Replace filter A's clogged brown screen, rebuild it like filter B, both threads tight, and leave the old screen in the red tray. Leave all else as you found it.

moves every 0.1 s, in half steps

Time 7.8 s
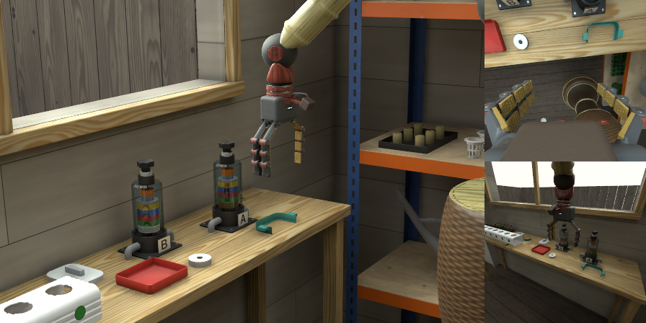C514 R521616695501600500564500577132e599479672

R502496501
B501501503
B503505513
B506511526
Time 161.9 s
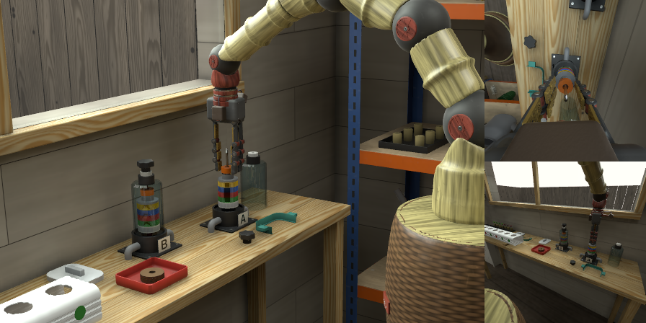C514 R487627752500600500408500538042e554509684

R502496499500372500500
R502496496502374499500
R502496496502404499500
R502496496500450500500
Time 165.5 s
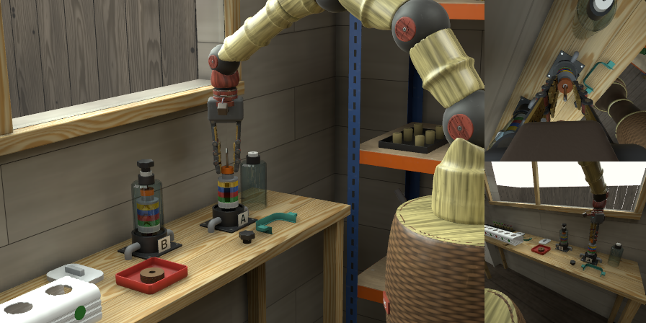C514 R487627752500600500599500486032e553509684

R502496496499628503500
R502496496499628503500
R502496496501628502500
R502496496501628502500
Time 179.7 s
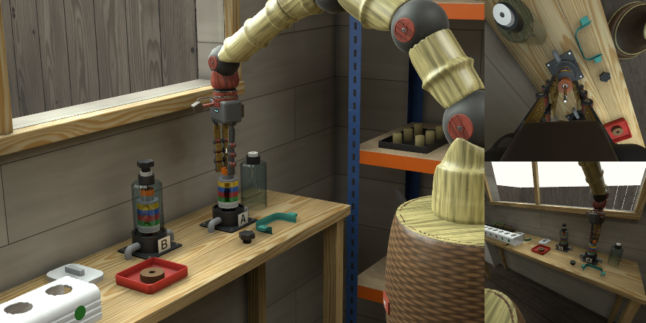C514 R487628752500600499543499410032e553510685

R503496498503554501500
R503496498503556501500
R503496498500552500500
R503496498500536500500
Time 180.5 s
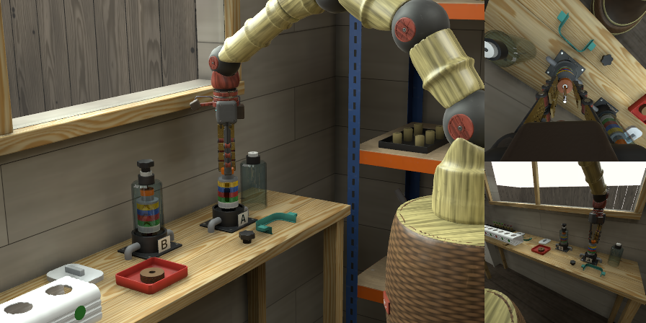C514 R487628752500600500508500400032e553509684

hold
hold
hold
hold
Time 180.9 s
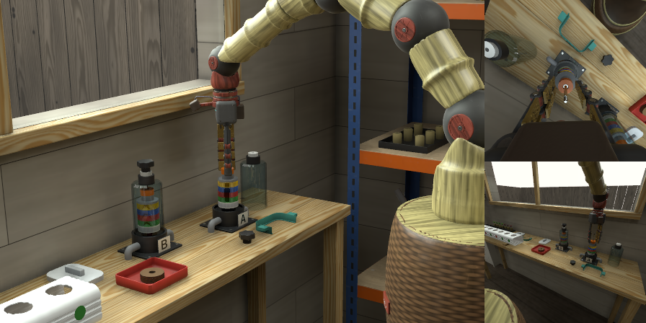C514 R487628752500600500507500400050e553510684

hold
hold
hold
R503482498500494500500
R503460498500482500500
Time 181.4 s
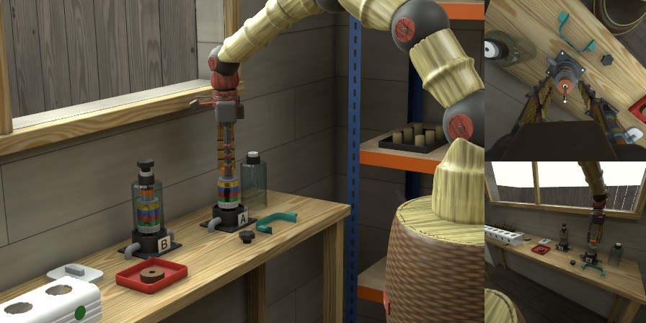C514 R487627752501600500509500400058e553509684

R507442507500458500500
R515442521500432500500
R524454544500412500500
R531468558500402500500
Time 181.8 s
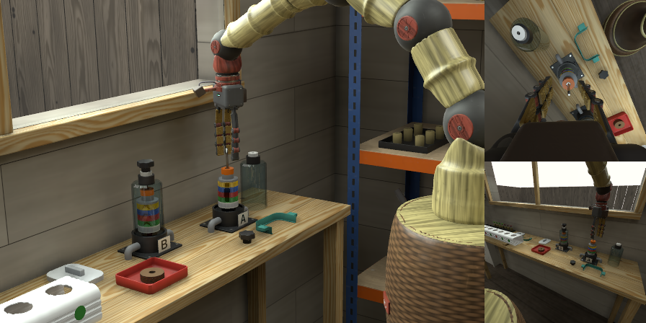C514 R489617756500600500549500413058e556506684

R536484567499396498500
R537492569500394500500
R537494569502394499500
R538496566502396499500
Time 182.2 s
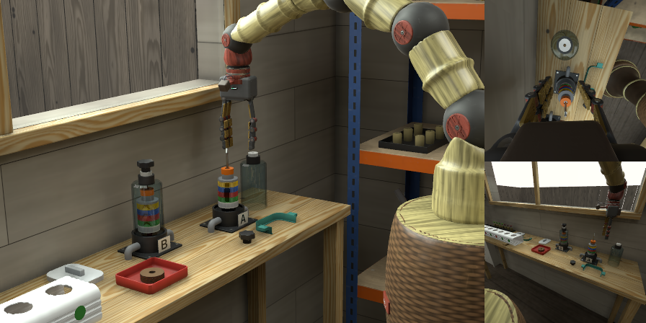C514 R496616771500600500594500467058e559510692

R534498564502398499500
R533504562502406499500
R530504557502426499500
R528504549502450499500
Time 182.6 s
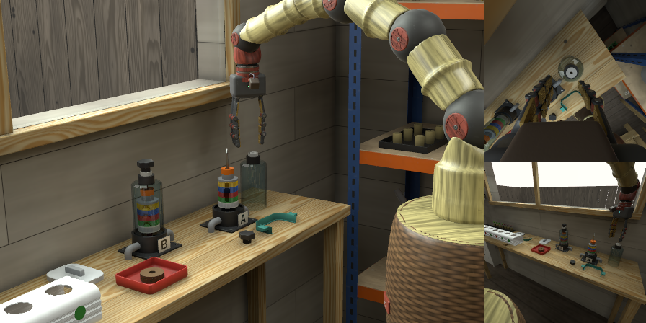C514 R502617784500600500595500530058e560517700

R520502532500474500500
R511498514
hold
hold
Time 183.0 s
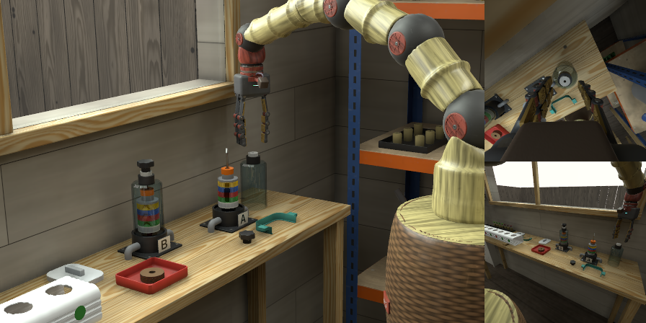C514 R505617788500600499591500541058e561520703

hold
hold
R503502498500500500496
R501522497
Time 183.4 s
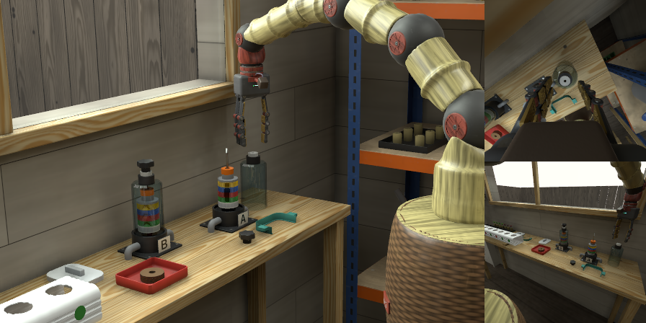C514 R505617788500600500591500541058e561520703

R501546497
R501560497
R502554499
R503530498
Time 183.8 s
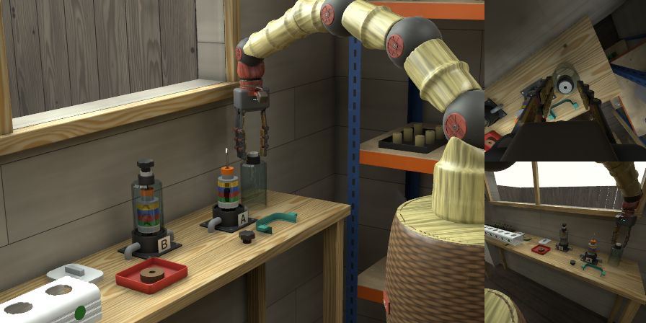C514 R505628788500600499591500541054e560525704

R502508496
R502494496
hold
hold
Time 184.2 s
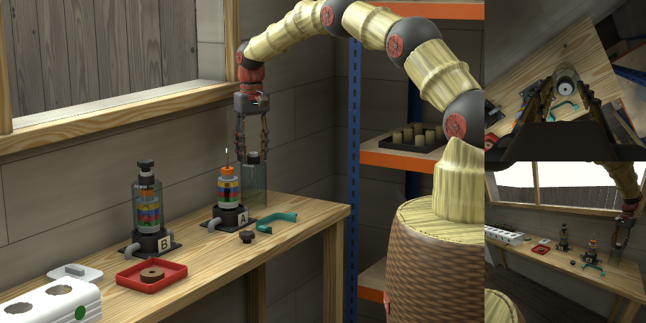C514 R505630788500600500591500541054e560525704

hold
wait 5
R502496496
hold
hold
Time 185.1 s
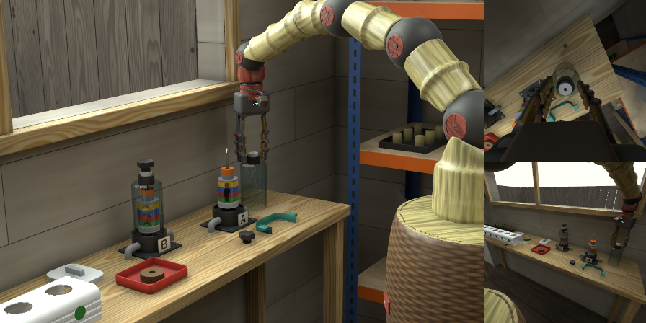C514 R505630788500600500591500541054e560525704

R502494496501500502474
hold
hold
hold
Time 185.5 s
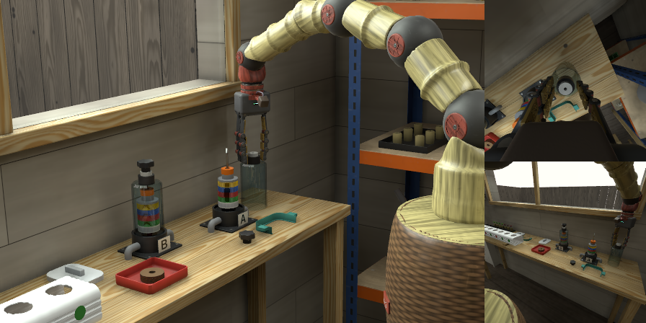C514 R505630788499600500591501541048e560525704

R502496499
hold
hold
hold
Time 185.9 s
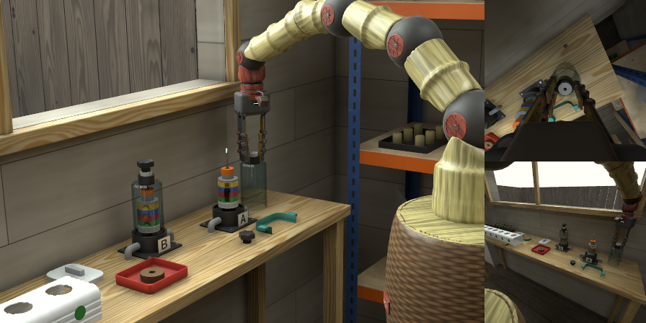C514 R505630788499600500591501541038e560525704

hold
hold
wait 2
R502486496
R502468496
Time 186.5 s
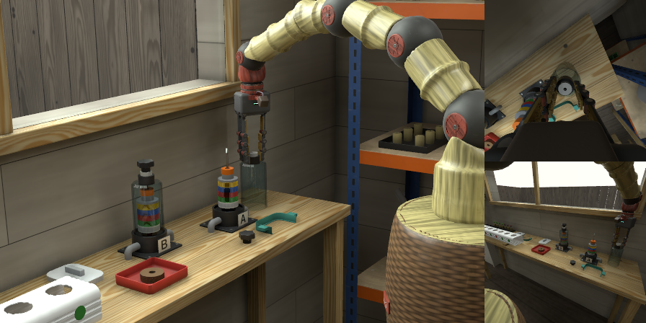C514 R505630788500600500591501541038e560525704

R502446496
R502428496
R502414492
R498402489
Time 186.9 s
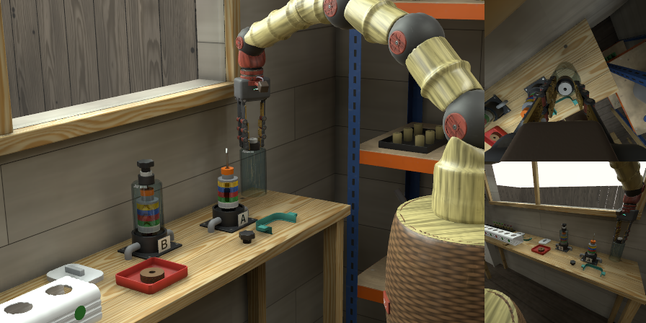C514 R505618788499600500591501541038e561519702

R495394484
R493394476
R489392467
R485394460
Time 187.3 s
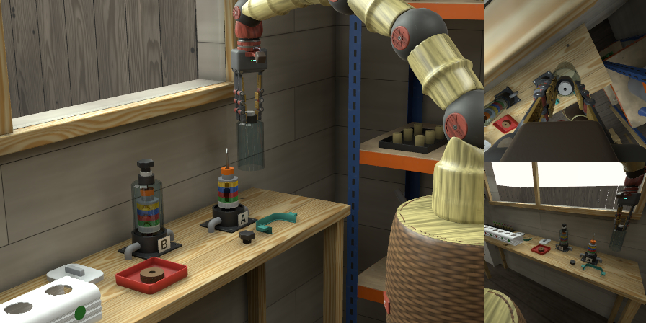C514 R502597784499600500591501541038e562510697

R481400450
R476408442
R471418433
R469430423499500498500
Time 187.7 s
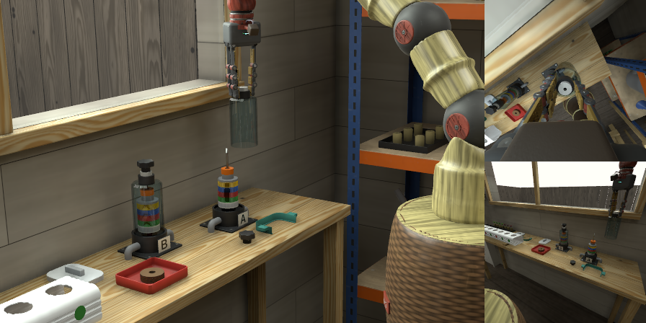C514 R497579773499600500591500541038e563501689

R465446420
R466462422
R472480431
R476492442
